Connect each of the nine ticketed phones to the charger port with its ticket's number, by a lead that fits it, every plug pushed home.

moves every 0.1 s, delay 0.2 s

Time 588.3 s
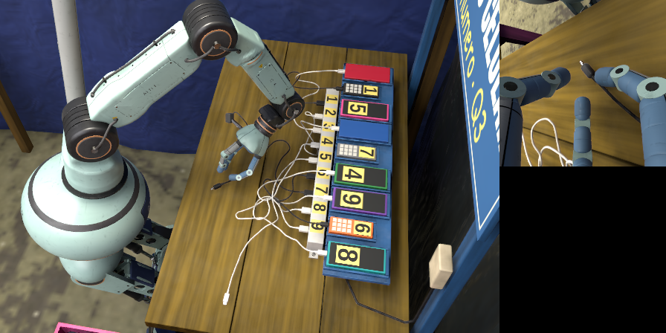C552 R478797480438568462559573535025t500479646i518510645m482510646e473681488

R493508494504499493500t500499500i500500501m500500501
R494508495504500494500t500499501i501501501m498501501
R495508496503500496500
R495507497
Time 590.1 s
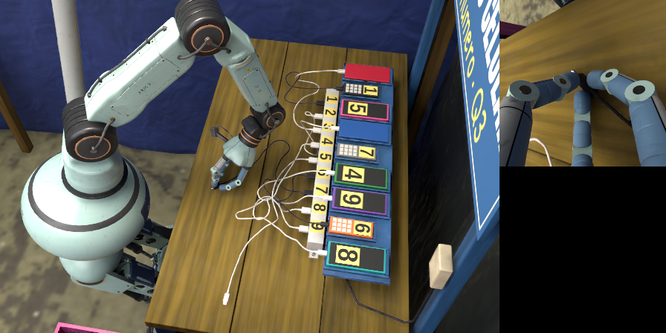C552 R474803476446577467566563541009t500490647i512506648m488506648e471677486

Rt500501500i496499499m505498499
Rt500500501i496500499
R500501500t500499500i495500498m505500498
Rt500499501i496500499m504500499
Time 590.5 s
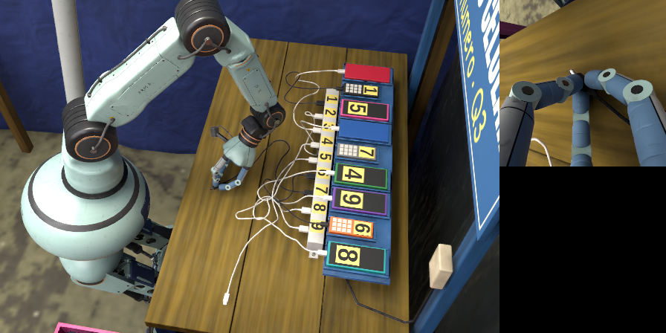C552 R474803476446577467566563541007t500491646i512505648m488505648e471677486

Ri495500499m505500499
Rt500500501m505500499
Ri494500498m506500498
Ri493500498m507500498
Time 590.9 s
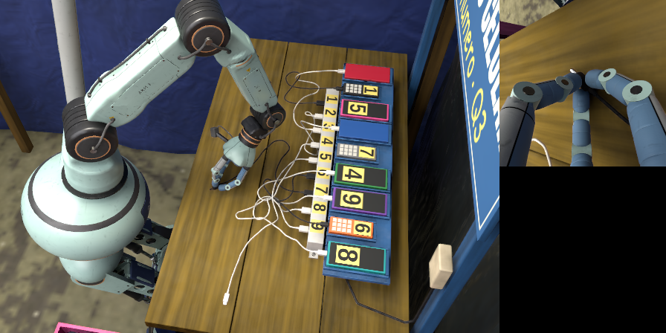C552 R474804476446577467566563541007t500490647i512505648m488505648e471677486

Ri493500497m507500497
Ri492500497m508500497
Ri491500497
Rt500494500i496503497m504503497
Rt500491500i500506497m500505497
Ri501506496m499506496
Ri501506497m499505497
Ri501504499m498504499
Ri502503500m498502500
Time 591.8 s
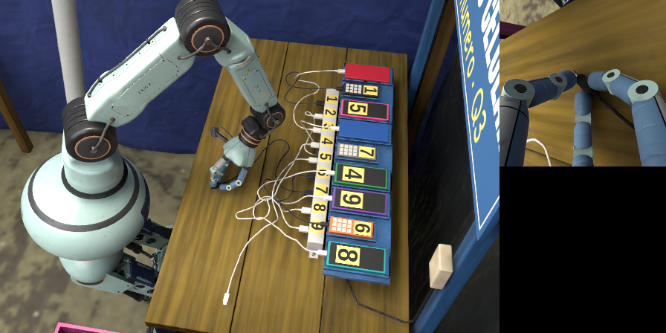C552 R473804476446577467566563541018t500482647i513510644m487510644e471677486

Ri502502501m498501501
Ri502501502m498501502
Ri503501502m497500502
Ri503500503
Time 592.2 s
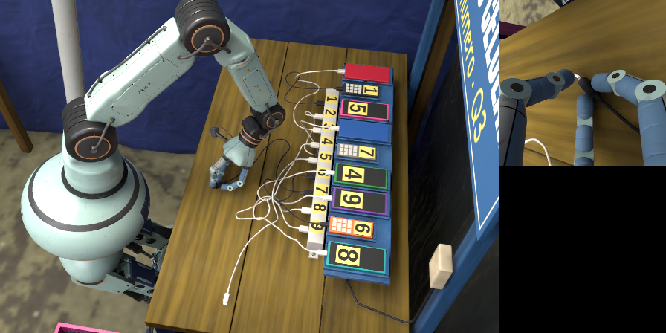C552 R474804476446577467566563541020t500481647i514511644m486511644e471677486

Ri504500503m497500503
hold
Rm497501502
R499501499t500506499i498499501m502499501
Rt500506500i497498501m503498501
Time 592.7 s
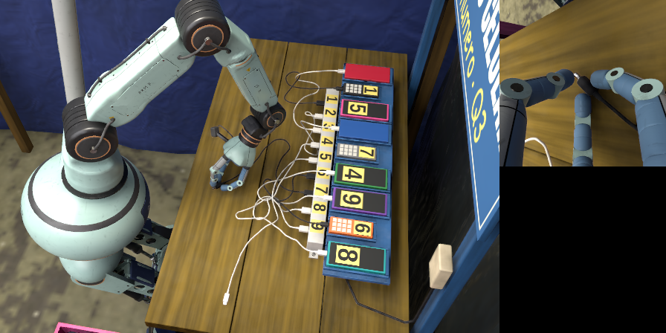C552 R474803476446577467566563541020t500481647i515509646m485509646e471677486

Ri496498501m504498501
Rt500505500i495498500m505498500
R500501500t500501499i498499499m502499499
Rt500504497i494497496m506497496
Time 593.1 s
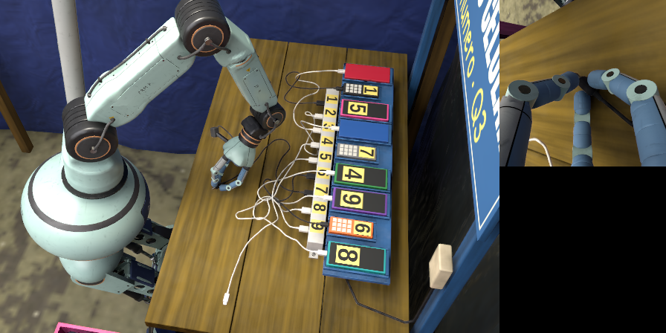C552 R474804476446577467566563541010t500489647i512506647m488506647e471677486

Rt500506496i490496494m510496494
R500501500
hold
R500501500t500502500
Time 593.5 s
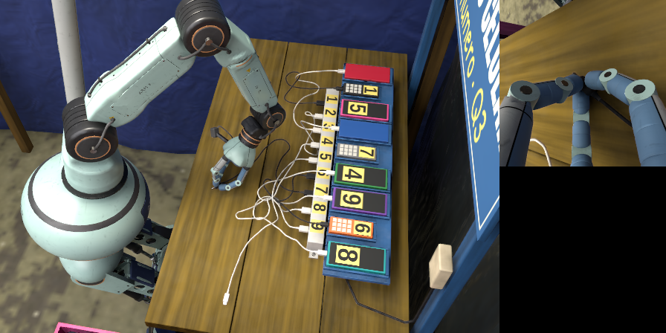C552 R474804476446577467566563541005t500493644i512504646m488504646e471677486

Rt500501500
hold
hold
hold
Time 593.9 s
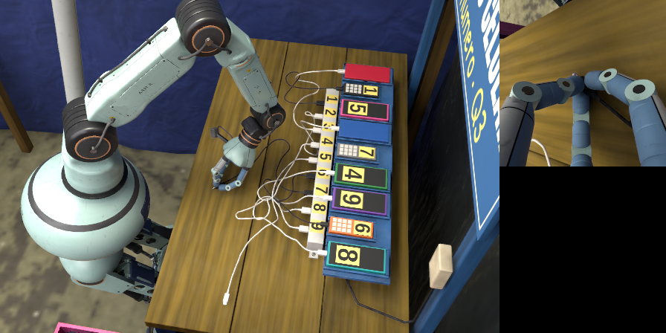C552 R474804476446577466566563541005t500493644i512505646m488505646e471678486

R500500500i495499498m505499498
R500499500t500501500i499500500m501500500
Rt500498500i502501500m498501500
R501499500t500495500i504502500m496502500
R502500501t500491501i505504500m495504500
Rt500491501i505504500m495504500
R501500501t500493502i502503501m498503501
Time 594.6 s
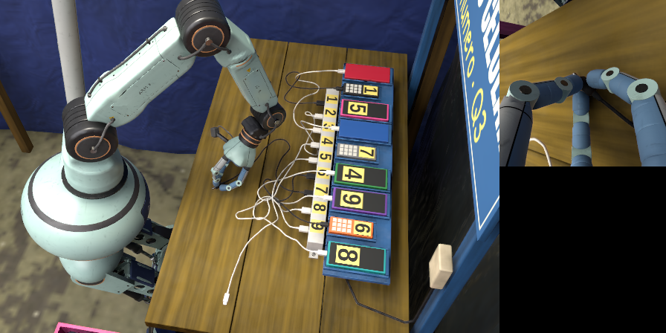C552 R474804476446577467566563541013t500488644i515506646m485506646e471677486

Ri501503501m499503501
Rt500498501
Ri501503501m499503501
Rt500504500i496500501m504500501
R500501500500497500500
R500502500500495500500t500504500i495499500m505499500
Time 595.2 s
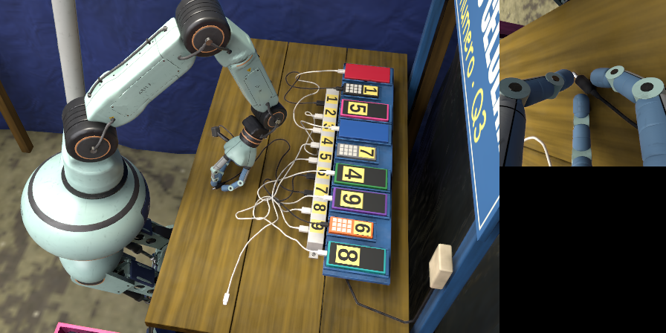C552 R474804477446577466566563541021t500481646i517508646m483508646e471677486

R499502500500496500500t500504500i495499500m505499500
R499502500t500504500i495499500m505499500
Rt500502500i499501500m501501500
Rt500501499i496499498m505499498
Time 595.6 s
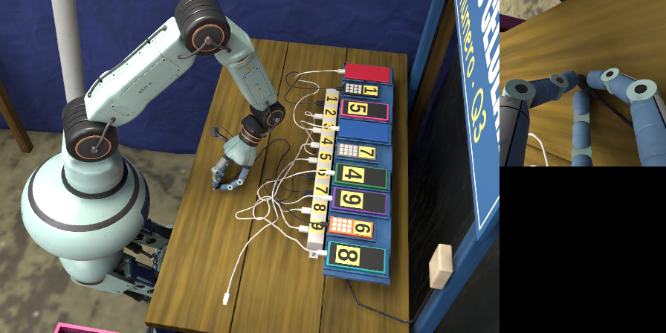C552 R474804477448577464564563544011t500487646i512506647m487505647e471677487

R499502500t500504497i491497495m509497495
Rt500505497i490496495m510497495
hold
hold
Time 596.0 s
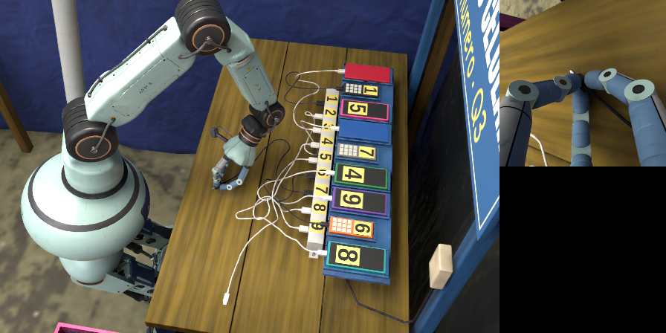C552 R474804477448577464564563544006t500491644i511504646m488504646e471678487

R501493501500499500500t500504498i488496493m513496493
R501486501500498500500t500505498i487496493
R502480503500493500500t500504498m514495493
R505477505500488500500i487496493
R509474508499483501500m514496493
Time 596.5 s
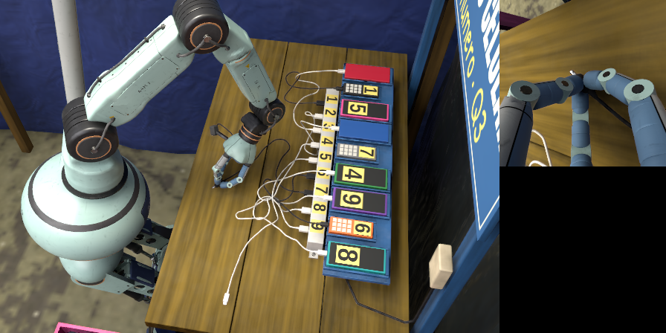C552 R474800477449577462562563546005t500492644i511503645m489503645e468674487

R512473510499478501500i486496493
R516475513500475501500
R518479514499475501500i486497493
R520483514499475500500
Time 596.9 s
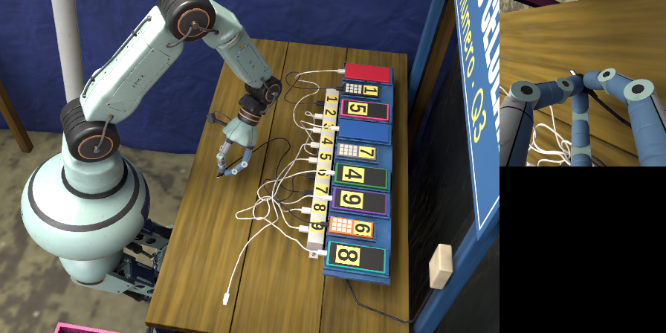C552 R480788481464577447543564564004t500492644i511503645m489503646e460668491

R521486514499474500500
R521489513499474500500
R522492511499474500500
R523494510500474500500m514497492
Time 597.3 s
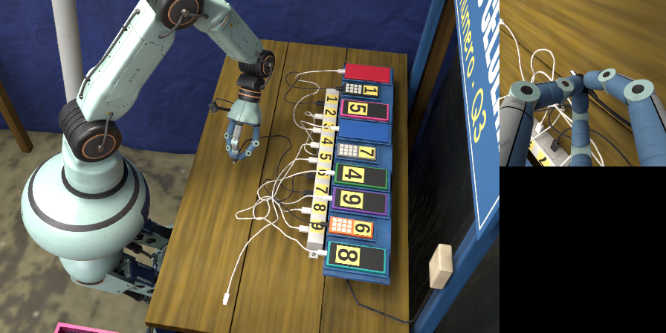C552 R489781486484576437519565574004t500492644i511503645m489503646e455665495

R523496510500474500500
R522497509499475500500
R523498509499474499500
R524499507500474499500
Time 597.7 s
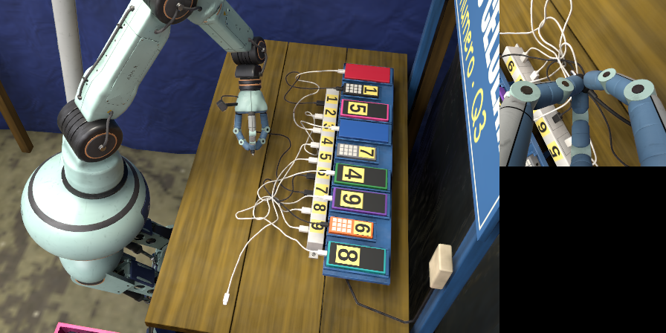C552 R500779490509575435489566575004t500492644i511503645m489503645e452664497

R525500506500474500500
R525502505500474500500
R526503504500474499500i485498493
R527503503500474498500m515498493
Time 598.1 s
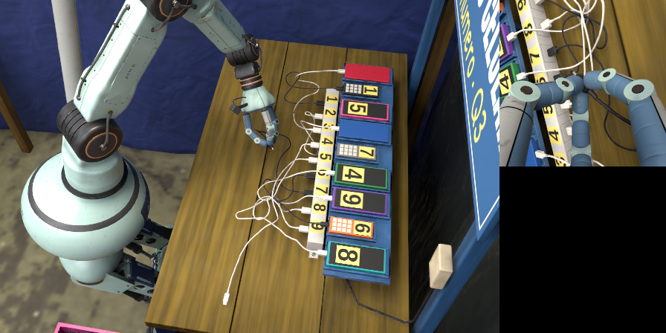C552 R513779494536575444459566562004t500492644i511503645m489503645e451662496

R528504502500474499500
R530506501500474499500t500502499
R531507500500474499500
R531508499500476499500i485497492
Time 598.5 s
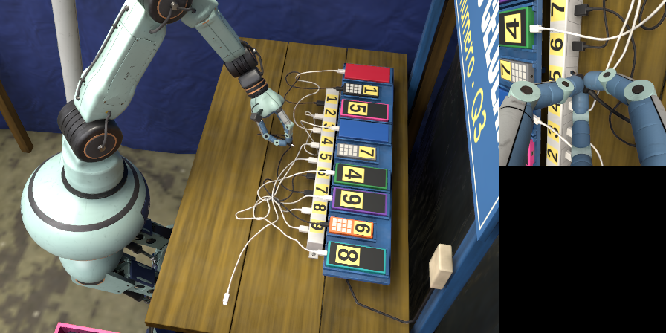C552 R524780495554574459441567544004t500493644i511504646m489504645e452662492

R530509498500479499500
R527509498501484499500
R523508497501489499500
R520507496500494500500
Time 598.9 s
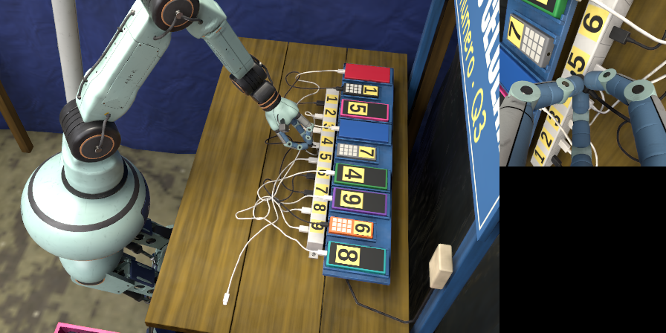C552 R538784495565573479430568522004t500493644i511504645m489504645e457664488

R516506497500498500500
R510504499i485498492
hold
hold
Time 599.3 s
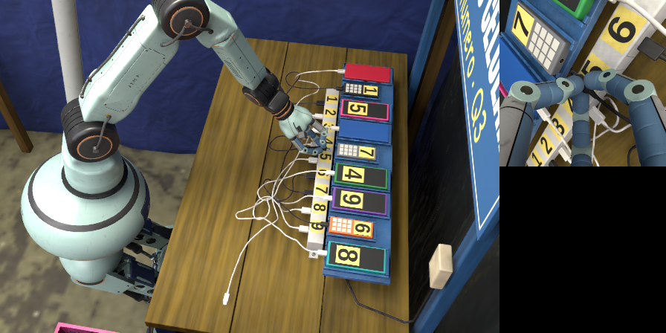C552 R546787494566573484429568516004t500493644i511504645m489504645e461668486

hold
hold
hold
hold
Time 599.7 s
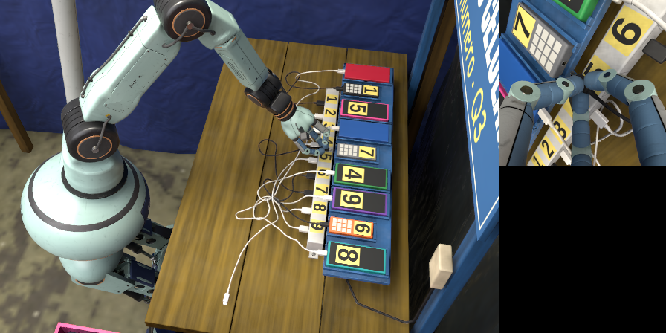C552 R546787494566573484429568517004t500493644i511504645m489504646e462668486

R502499498500500499500t500501499
R505499497501499498500
R506499498
R505500498
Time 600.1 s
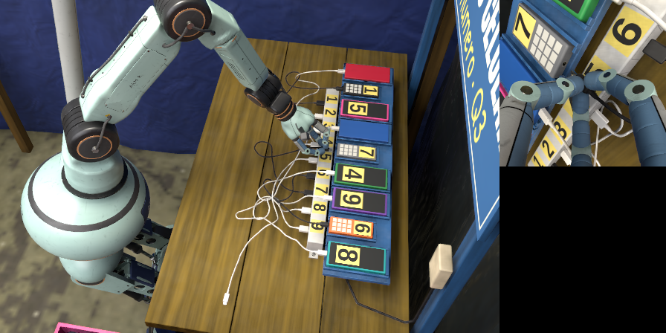C552 R547787494568572485430569516005t500492643i511504645m489504645e462668486

R504500499
R504500500
R504500500t500501500
R504500499m516498492
